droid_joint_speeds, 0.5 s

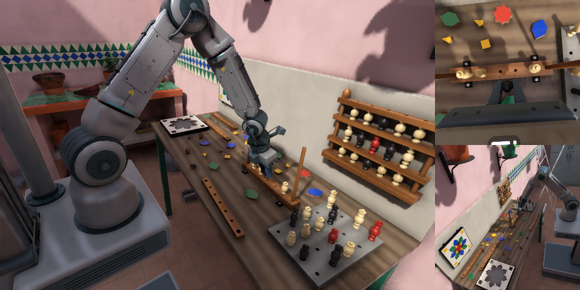R joints -9 38 -18 117 55 12 -50, 578 -51 86, 33 -4 -94, -11 -99 0, 21. Torso joints 557. Base. Camera 48 -505 564, 50 73 -48, 83 -56 1

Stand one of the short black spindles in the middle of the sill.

[-0.16, 0.18, -0.14, -0.20, 0.08, 0.09, 0.07, 1.00, 0.000, 0.000, 0.000, 0.000]
